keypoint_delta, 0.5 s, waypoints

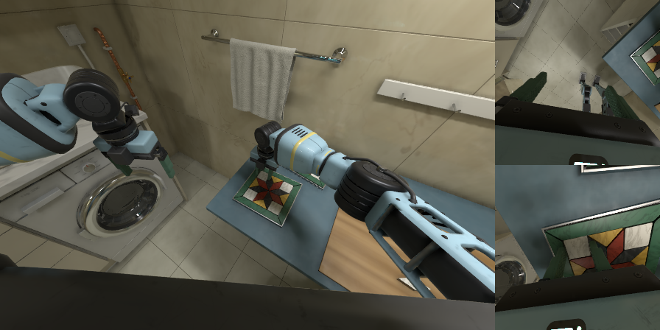R 68 545 431, 0 100 0, 85 0 -53, 45. L -264 343 279, 0 100 0, 100 0 -6, 110. Base. Camera 1353, 0 75 66, 100 0 0

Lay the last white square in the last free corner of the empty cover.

R500486500500500500500500500 L500500500 B499500500
